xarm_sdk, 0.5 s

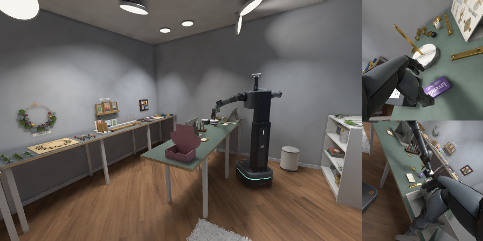R 479 -172 388, 4 1 -100, 8 100 1, 96, tips 16 -13 122, 29 106 123, 6 107 124, -18 107 121. L 560 429 100, 2 1 -100, -98 19 -1, 76, tips 17 0 124, 28 -93 125, 6 -93 124, -17 -93 121. Base. Camera -1974 1324 649, 97 -12 -20, -13 -99 -4
right.set_servo_cartesian([479.4, -172.1, 387.6, 179.3, 2.0, 175.2])
right.set_gripper_position(850)
right.move_thumb(16.5, -12.5, 121.9)
right.move_index(29.1, 106.1, 123.5)
right.move_middle(5.6, 107.1, 124.5)
right.move_ring(-18.0, 106.8, 120.8)
left.set_servo_cartesian([559.8, 429.4, 100.4, -179.2, 0.6, -100.7])
left.set_gripper_position(673)
left.move_thumb(17.1, -0.4, 123.5)
left.move_index(27.8, -92.8, 124.9)
left.move_middle(5.6, -93.1, 124.1)
left.move_ring(-16.7, -93.2, 121.2)
base.move(0.0, 0.0, 0.0)

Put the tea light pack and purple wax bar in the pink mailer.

right.set_servo_cartesian([479.9, -171.9, 387.4, 179.3, 2.0, 175.2])
right.move_thumb(16.5, -12.7, 121.9)
right.move_index(29.6, 106.0, 123.6)
right.move_middle(5.6, 106.5, 124.3)
right.move_ring(-18.4, 106.6, 120.5)
left.set_servo_cartesian([559.8, 425.7, 26.3, -179.2, 0.6, -101.2])
left.move_thumb(17.2, -0.4, 123.5)
left.move_index(27.6, -92.6, 124.9)
left.move_middle(5.6, -93.2, 124.1)
left.move_ring(-16.3, -93.4, 121.2)
